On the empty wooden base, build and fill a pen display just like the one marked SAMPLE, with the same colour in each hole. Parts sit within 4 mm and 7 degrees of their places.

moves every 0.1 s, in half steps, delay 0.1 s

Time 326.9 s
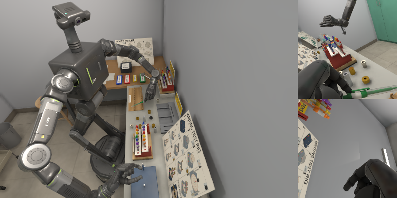C542 R485673322599484497496458591009t515530624i516564625m506544574r490541566l479539560e389634320 L486705476467590470509535593001t515465624i516442625m507456570r491460562l479460557e458648567

L498398489484524477500m500500497r499500497l501499498
L496398490483526478500
L498396491481528476500m500500497r500499497l500499498
L499398490483526475500
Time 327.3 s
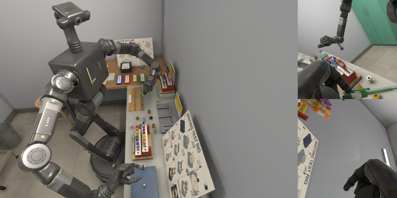C542 R485673322599484497496458591009t515530624i516564625m506544574r490541566l479539560e390634320 L486684473477591465530541586001t515465624i516442625m507456567r490460559l479460554e460641569

L499398490483526475500e519476497
L499400490484526477500t502489497m500499498r499499498l500499498e523476493
L499402487483526478500e528484486
L497410479481526476500e531492477
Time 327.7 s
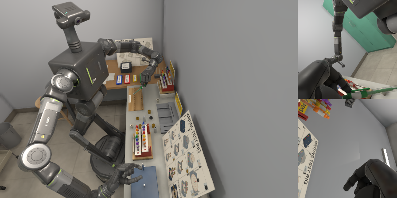C542 R485673322599484497496458591009t515530624i516564625m506544574r490541566l479539560e390634320 L486663471486590458553542574001t515465624i516442625m507455564r490459557l478459552e463637568

L499424466481526476500
L498438450483526475500
L499458433484526477500
L499472419484526477500
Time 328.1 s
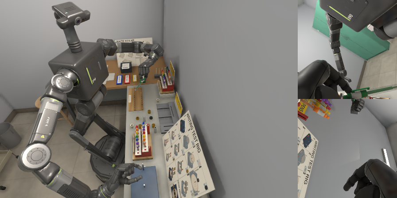C542 R485673322599484497496458591009t515530624i516564625m506544574r490541566l479539560e390634320 L486647463493586449572540557002t515465624i516442625m507455563r490458556l478458551e471636562

L500486405481524476500e555516415
L499496398483524475500
L496500395483524475500
L496498392483526475500
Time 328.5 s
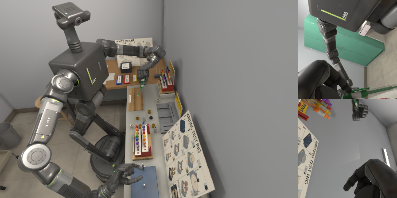C542 R485673322599484497496458591009t515530624i516564625m506544574r490541566l479539560e389634320 L486643444497580440587531538002t515465624i516442625m507455563r490458556l478458551e483640544

L498500394483526475500
L499502395481526474500e526498398
L498506397481524474500e519494402
L498512399483522475500e510496401
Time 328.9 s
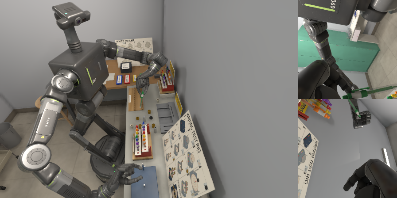C542 R485673322599484497496458591009t515530624i516564625m506544574r490541566l479539560e389634320 L486644420498573431597518517002t515465624i516442625m507455563r490458556l478458551e490641522

L496534412485520481500e500508416
L497558432488516484500
L499572460
L499570487496502496500
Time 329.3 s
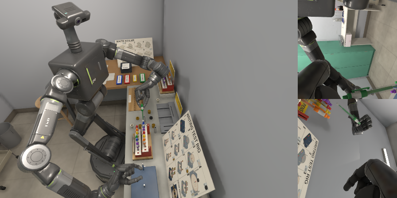C542 R485673322599484497496458591009t515530624i516564625m506544574r490541566l479539560e389634320 L486651401498566425600504501002t516465624i516442625m507455563r490458556l478458551e491642504

L499566501
L498562504
L497554503
L499542501
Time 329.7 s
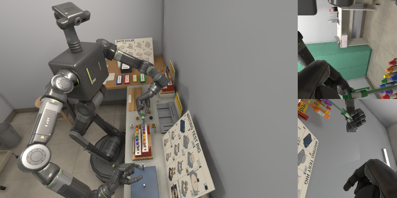C542 R485673322599484497496458591009t515530624i516564625m506544574r490541566l479539560e389634320 L486665399498564424600502499002t516465624i516442625m507455563r490458556l478458551e487650503

L499522501
L498506504
L498498504
hold
